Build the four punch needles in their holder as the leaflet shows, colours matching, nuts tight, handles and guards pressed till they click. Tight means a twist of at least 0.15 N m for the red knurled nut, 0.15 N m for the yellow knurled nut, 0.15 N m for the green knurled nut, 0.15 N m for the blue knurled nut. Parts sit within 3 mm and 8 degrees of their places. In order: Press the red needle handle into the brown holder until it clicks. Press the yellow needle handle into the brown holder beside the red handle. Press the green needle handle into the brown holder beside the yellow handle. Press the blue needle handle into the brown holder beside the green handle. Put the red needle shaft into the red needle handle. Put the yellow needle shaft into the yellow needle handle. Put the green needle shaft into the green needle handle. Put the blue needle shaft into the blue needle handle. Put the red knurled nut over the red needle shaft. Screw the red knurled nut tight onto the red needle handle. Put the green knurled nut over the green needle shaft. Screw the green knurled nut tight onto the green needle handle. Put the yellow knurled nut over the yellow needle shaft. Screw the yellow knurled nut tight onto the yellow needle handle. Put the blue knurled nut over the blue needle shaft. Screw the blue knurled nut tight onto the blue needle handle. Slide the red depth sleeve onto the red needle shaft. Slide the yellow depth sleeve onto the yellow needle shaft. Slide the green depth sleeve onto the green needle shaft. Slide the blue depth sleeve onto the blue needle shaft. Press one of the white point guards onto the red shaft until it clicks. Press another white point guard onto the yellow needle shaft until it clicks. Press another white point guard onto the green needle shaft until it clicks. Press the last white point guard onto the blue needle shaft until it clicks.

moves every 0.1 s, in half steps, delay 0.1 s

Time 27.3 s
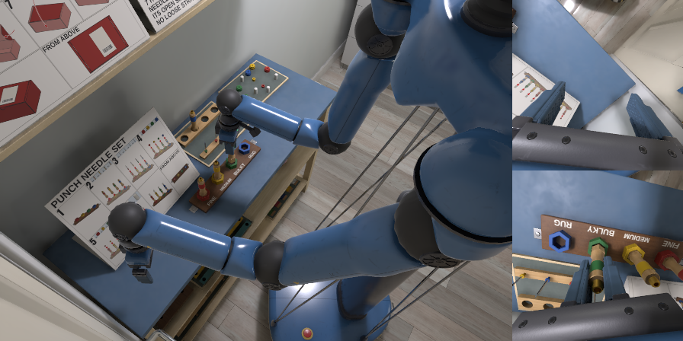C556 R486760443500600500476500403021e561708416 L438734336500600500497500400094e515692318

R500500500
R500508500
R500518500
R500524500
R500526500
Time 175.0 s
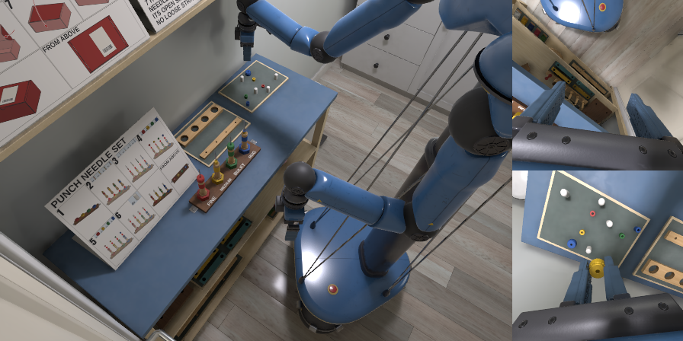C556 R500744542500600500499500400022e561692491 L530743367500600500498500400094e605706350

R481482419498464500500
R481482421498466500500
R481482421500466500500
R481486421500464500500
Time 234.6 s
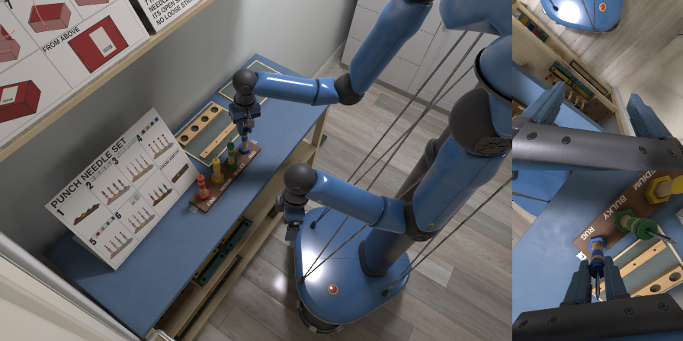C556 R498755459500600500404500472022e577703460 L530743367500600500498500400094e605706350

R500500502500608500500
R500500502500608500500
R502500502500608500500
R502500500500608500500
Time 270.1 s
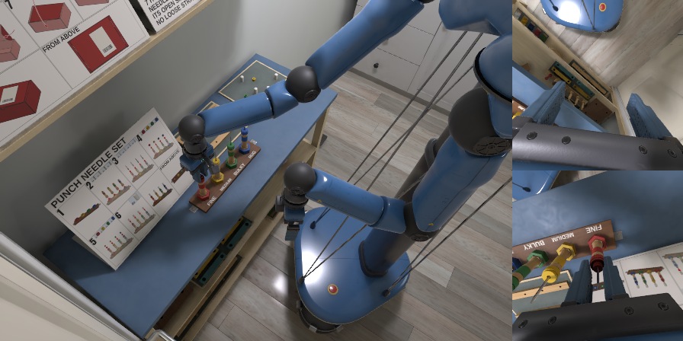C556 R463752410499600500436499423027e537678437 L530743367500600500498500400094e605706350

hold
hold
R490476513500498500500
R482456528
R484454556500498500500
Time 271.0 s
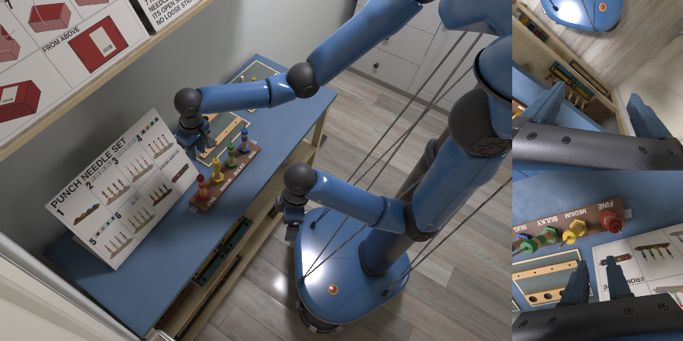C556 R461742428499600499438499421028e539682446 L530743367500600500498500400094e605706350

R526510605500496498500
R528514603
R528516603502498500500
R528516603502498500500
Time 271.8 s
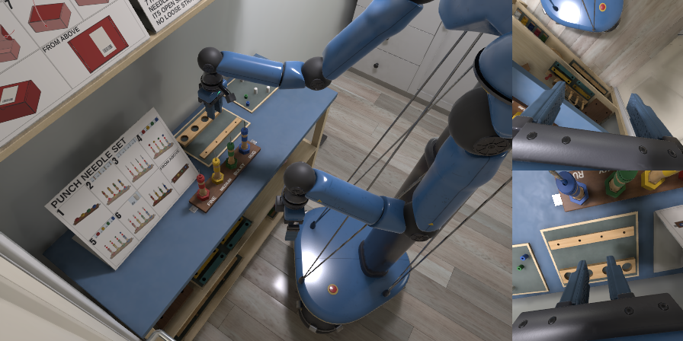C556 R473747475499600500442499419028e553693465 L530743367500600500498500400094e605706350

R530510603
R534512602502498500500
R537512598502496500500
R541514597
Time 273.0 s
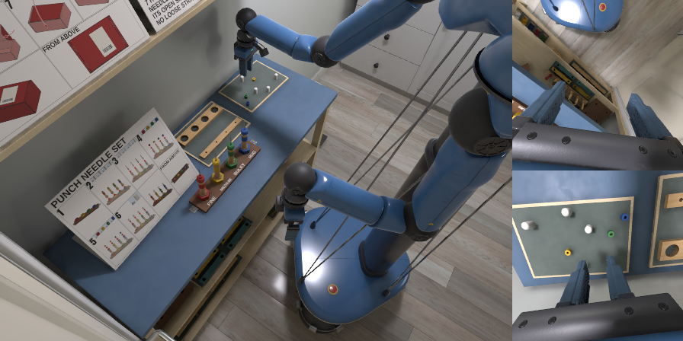C556 R500759541499600499448499415028e562692491 L530743367500600500498500400094e605706350

R528514557
R516506531
hold
hold
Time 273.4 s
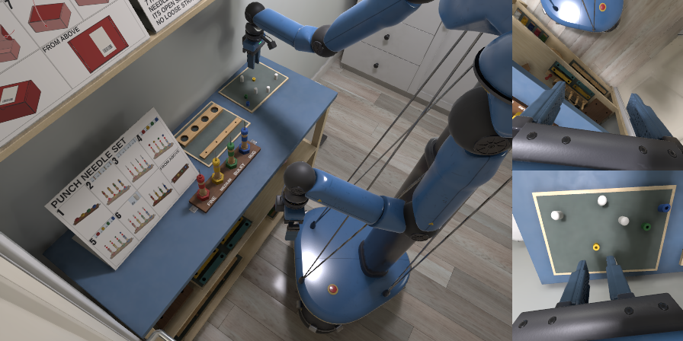C556 R507762553499600499449499414028e563689498 L530743367500600500498500400094e605706350

hold
hold
hold
R500506500 L500504500
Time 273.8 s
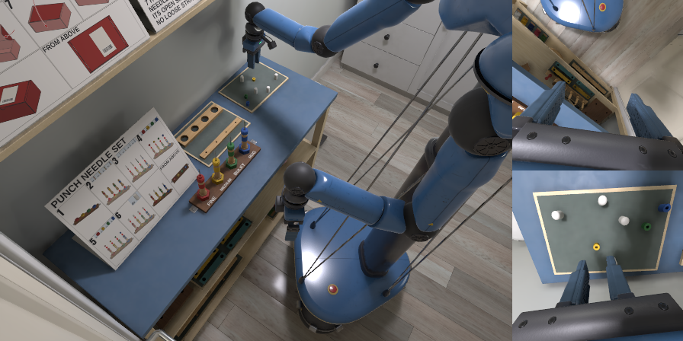C556 R507762553499600500449499414028e563689498 L530743367500600500498500400094e605706350

R500518500e500518500 L500518500e500518500
R500534500e500536500 L500534500e500536500
R500544500e500542500 L500544500e500544500
R500542500e500540500 L500542500e502540500
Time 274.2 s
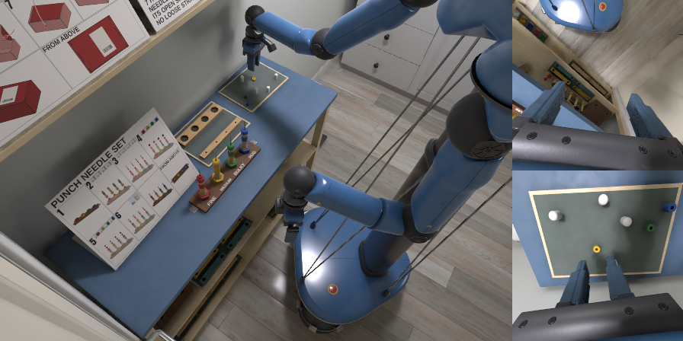C556 R507767553499600500449499414028e562693498 L530747367500600500498500400094e605710350

R500534500e500540500 L500536500e500540500
R500522500e500530498 L500522500e498530500
hold
hold
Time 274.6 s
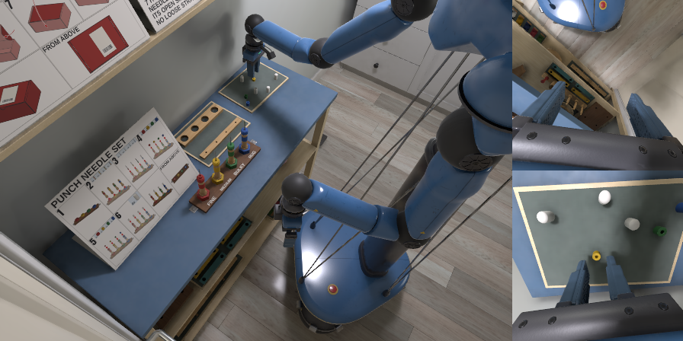C556 R507774553499600500449499414028e563701498 L530755367500600500498500400094e605718350

hold
L502500500
hold
R502510498
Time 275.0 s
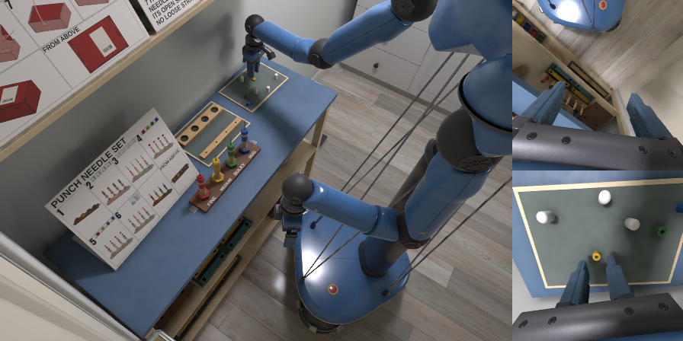C556 R507774553499600500449499414028e562701498 L530755367500600500498500400094e605718350

R506526499500500498500
R508536499
R504536499
R500526498
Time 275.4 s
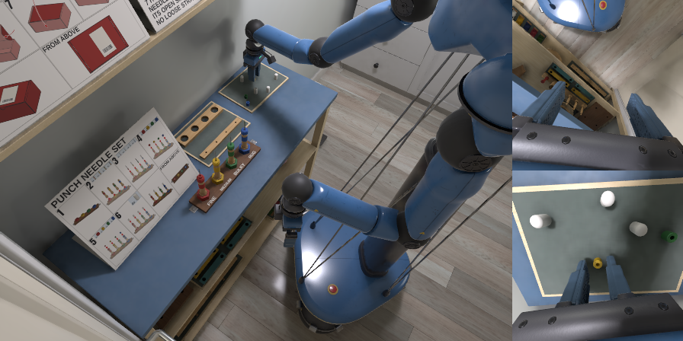C556 R508780553500600500449500414028e562701498 L530755367500600500498500400094e605718350

hold
hold
R500500500500500500472
hold
hold
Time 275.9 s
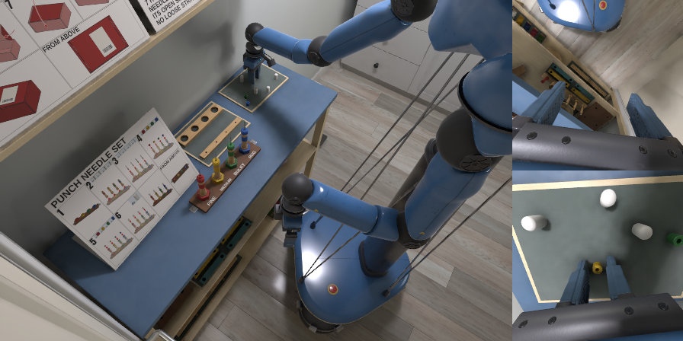C556 R508783553500600500449500414028e561700499 L530755367500600500498500400094e605718350

hold
hold
hold
hold
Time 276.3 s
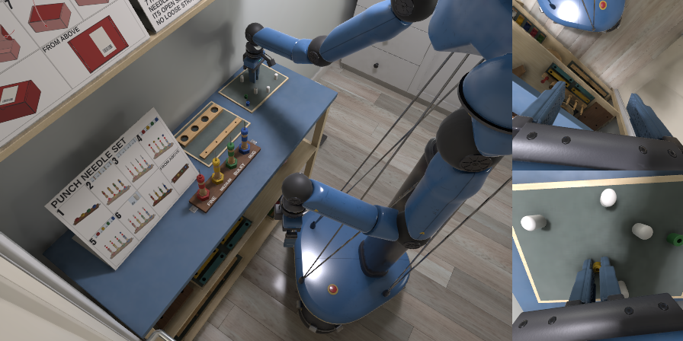C556 R508783553500600500449500414013e561700499 L530755367500600500498500400094e605718350

hold
R502494500 L500494500
R500480500e502484498 L500482500e500482500
R500466500e500466498 L500466500e500464500
R500456500e502460498 L500456500e500458500
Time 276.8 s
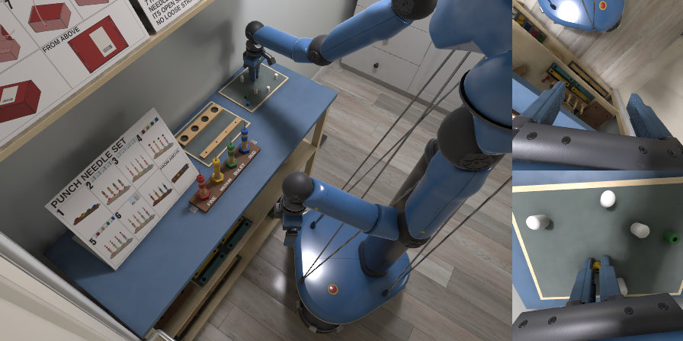C556 R508780553500600500449500414013e561699499 L530752367500600500498500400094e605717350

R502456500e502464498 L500456498e498460500
R502462500e500462500 L500462498e500462500
R500476500e498466502 L500478500e504466499
Re498482500
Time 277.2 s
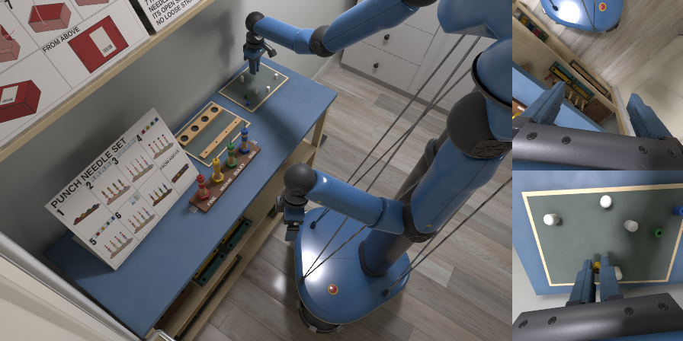C556 R508771553500600500449500414013e562690499 L530743367500600500498500400094e604708350

hold
hold
hold
hold
R494490471
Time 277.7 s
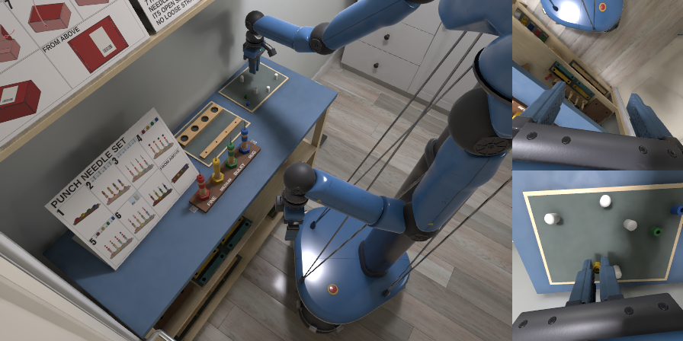C556 R508770553500600500449500414013e561688499 L530743367500600500498500400094e605706350

R484480441
R477472418
R473468405
R474466399500500500500
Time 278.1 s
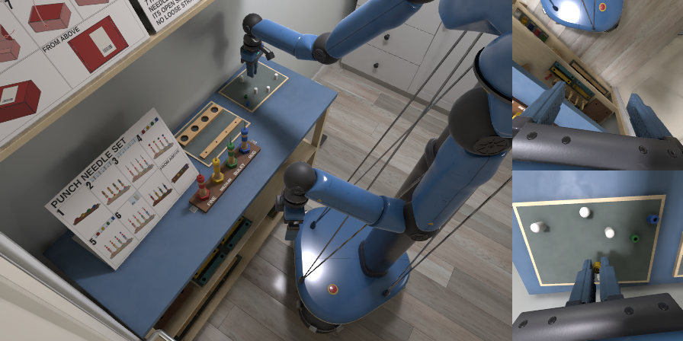C556 R504766542500600500449500414013e564693491 L530743367500600500498500400094e605706350

R474466399
R474466399
R472466401
R474466399
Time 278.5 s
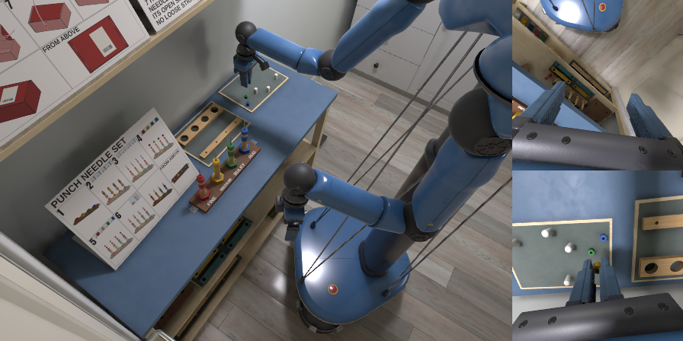C556 R498759520500600501449501414013e567698479 L530743367500600500498500400094e605706350

R474466399
R476466400
R476466400
R476468400
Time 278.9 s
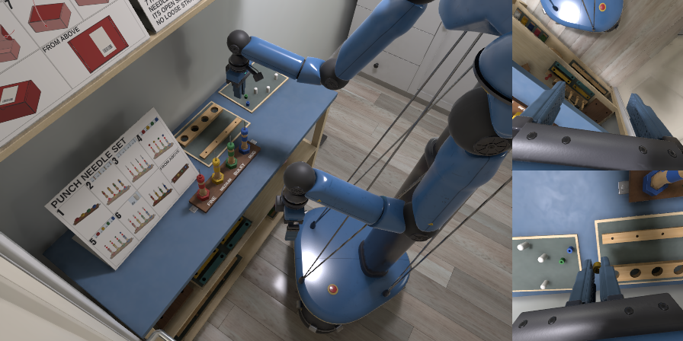C556 R492751498500600501449501414013e567700471 L530743367500600500498500400094e605706350

R474470399
R472470399
R472470399
R472470399
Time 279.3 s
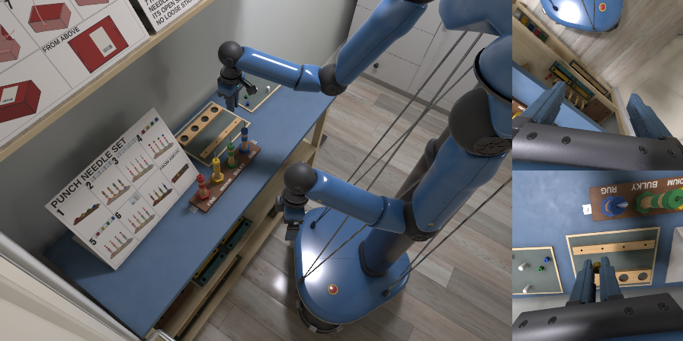C556 R486744475500600501449501414013e564699464 L530743367500600500498500400094e605706350

R474472399
R476476398
R476480398
R476486396
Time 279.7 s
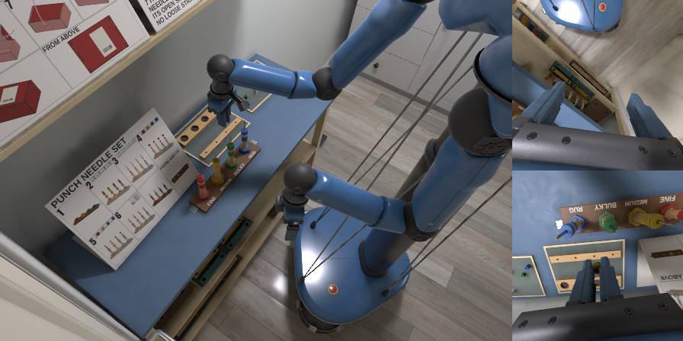C556 R480738452500600501449501414013e558696457 L530743367500600500498500400094e605706350

R480492398
R486502415500500502500
R491508438
R497506467
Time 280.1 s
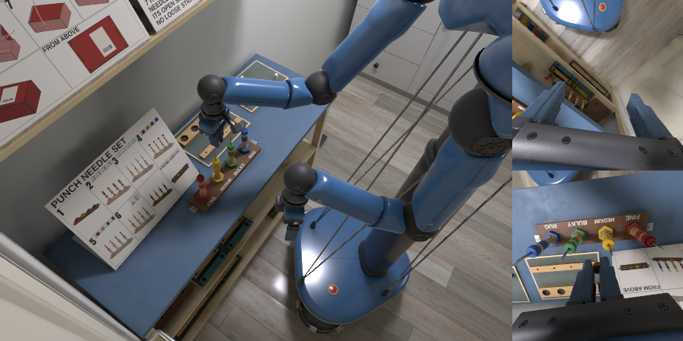C556 R476737431500600501449501414013e552692448 L530743367500600500498500400094e605706350

hold
hold
hold
R500500500
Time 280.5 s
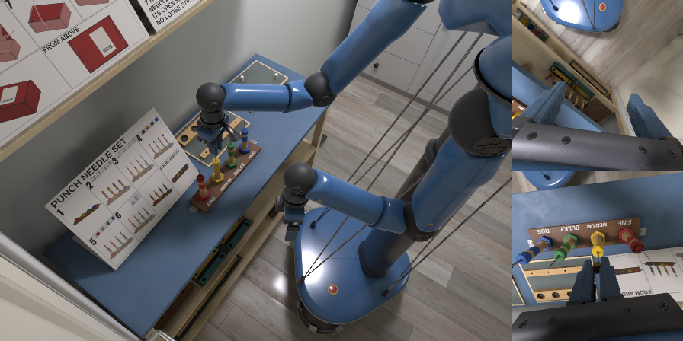C556 R475738427499600500449500414013e552692447 L530743367500600500498500400094e605706350

hold
hold
R498500500
R496506499
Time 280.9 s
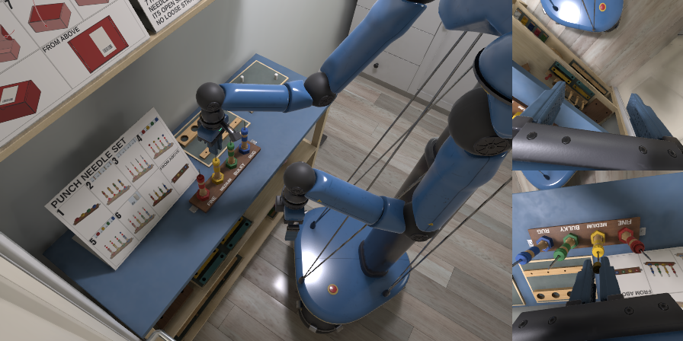C556 R475738427500600500449500414013e552692447 L530743367500600500498500400094e605706350

R498514500
R500524500
R500536500
R500540500
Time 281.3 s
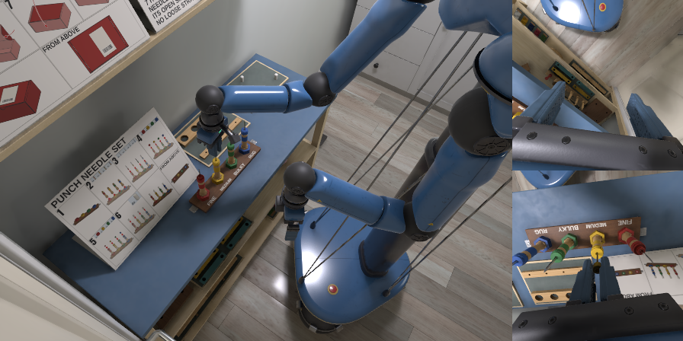C556 R475741426500600500449500414013e552692447 L530743367500600500498500400094e605706350

R500538500
R500532500
R502524500
R502516500
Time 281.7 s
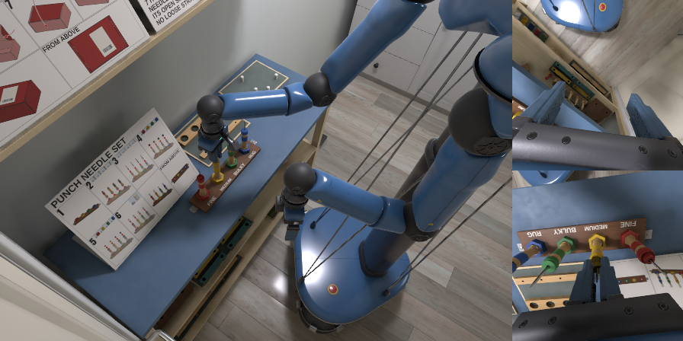C556 R475750426500600500449500414013e552692447 L530743367500600500498500400094e605706350

hold
R500500500
hold
hold
R500500500500500500516
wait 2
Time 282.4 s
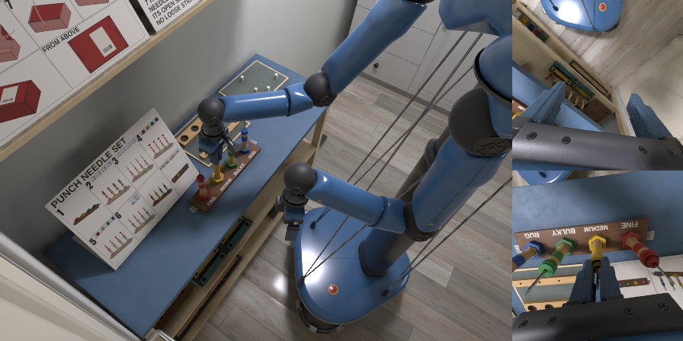C556 R475752426500600500449500414013e552692447 L530743367500600500498500400094e605706350

hold
hold
hold
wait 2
R486482514500494500500
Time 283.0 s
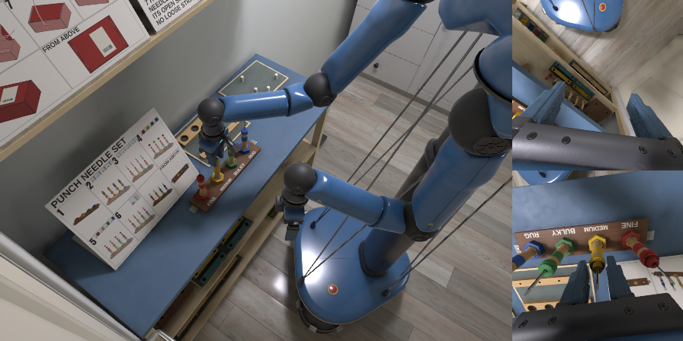C556 R475752426500600500449500414029e552692447 L530743367500600500498500400094e605706350

R473466533500490500500
R471468559500486500500
R477482579500484500500
R487496593500484500500
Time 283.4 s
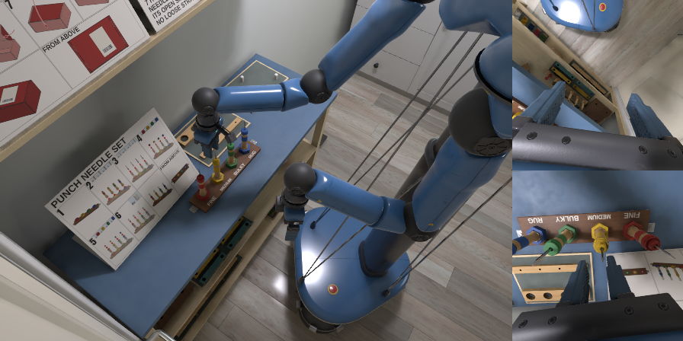C556 R470746434499600500455500411029e549690449 L530743367500600500498500400094e605706350

R498506599500482500500
R510514600500482500500
R514518597500484500500
R515518595502482500500
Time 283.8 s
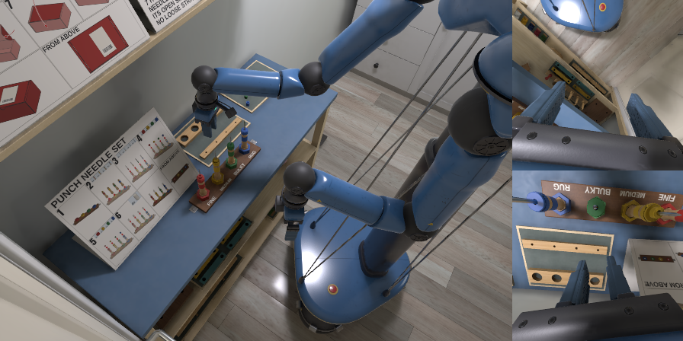C556 R469747455500600500467499405029e550691458 L530743367500600500498500400094e605706350

R517520595502482500500
R521522596500482500500
R523522596500482500500
R525520592502484500500
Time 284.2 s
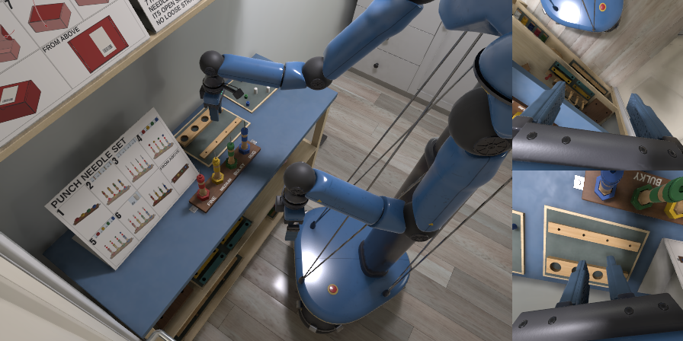C556 R473752477499600499481499402029e553693466 L530743367500600500498500400094e605706350

R531520593502484500500
R535518592502482500500
R540516590502482500500
R544514587500482500500
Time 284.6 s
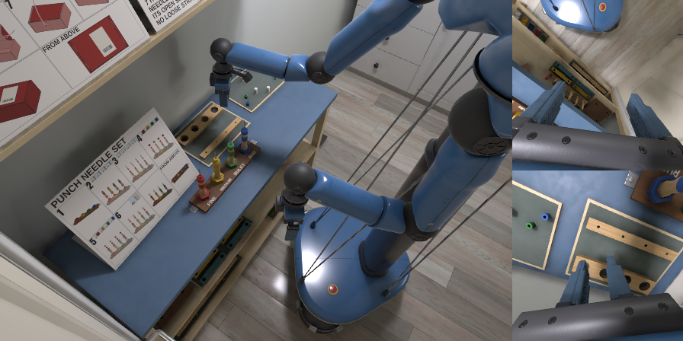C556 R480757498499600500494500400029e557694474 L530743367500600500498500400094e605706350

R548512586500482500500
R551512584502484500500
R552512578502484498500
R545508565500486498500
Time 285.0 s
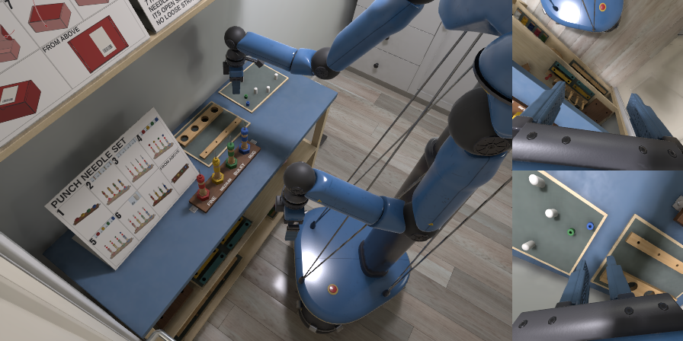C556 R491760517499600500508500400029e562696480 L530743367500600500498500400094e605706350

R534504547500490500500
R519502525
hold
hold
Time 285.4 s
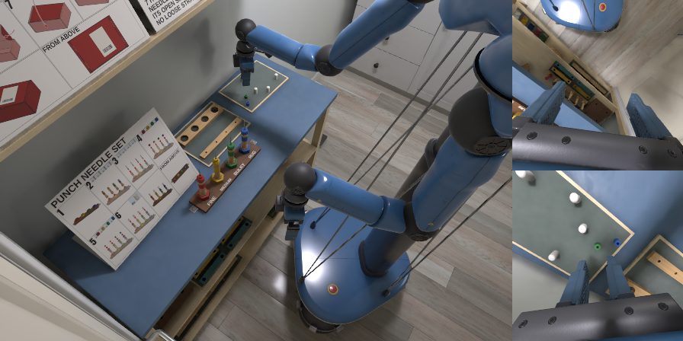C556 R499761528499600499516500401029e565696483 L530743367500600500498500400094e605706350

hold
hold
hold
R502504500 L502504500
